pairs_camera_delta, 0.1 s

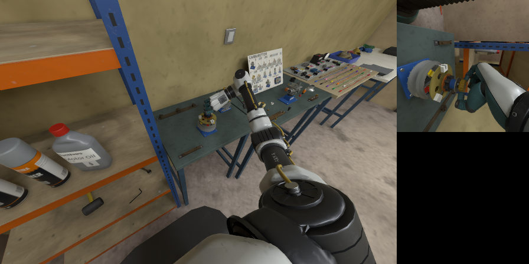R 45 -124 741, -61 15 77, -56 60 -57, 16, tips 17 25 106, 17 68 107, 6 44 72, -10 41 64, -21 39 58. Base. Head -31 46. Camera 611, 1 -68 -73

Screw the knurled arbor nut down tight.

position x=+2 y=-1 z=+1 rotation rx=-2.0 ry=+7.9 rz=+5.5 grip=-15 thumb thumb_x=+1 thumb_y=+9 thumb_z=-3 index index_x=+2 index_y=-10 index_z=-4 middle middle_x=+0 middle_y=+0 middle_z=-3 ring ring_x=+0 ring_y=+0 ring_z=-3 little little_x=+1 little_y=+1 little_z=-3 | base forward=+0 left=+0 turn_left=+0.0
